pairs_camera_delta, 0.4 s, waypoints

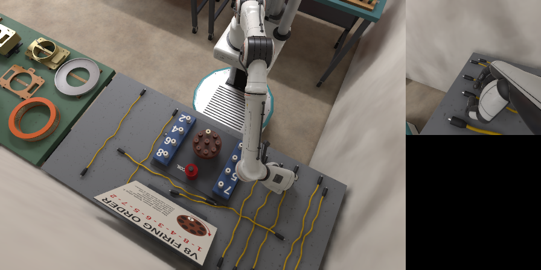R 353 159 1131, 22 -3 97, 88 45 -18, 13, tips 24 42 155, 25 91 156, 9 61 105, -14 57 94, -30 56 85. Base. Camera 1129, -1 -37 -93

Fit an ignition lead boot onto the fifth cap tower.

position x=+0 y=+3 z=+20 rotation rx=+0.1 ry=-0.4 rz=-0.9 grip=-1 thumb thumb_x=+0 thumb_y=+0 thumb_z=+1 index index_x=-1 index_y=+0 index_z=+1 middle middle_x=+0 middle_y=+0 middle_z=+0 ring ring_x=+0 ring_y=+0 ring_z=+0 little little_x=+0 little_y=+0 little_z=-1 | base forward=+0 left=-1 turn_left=+0.0
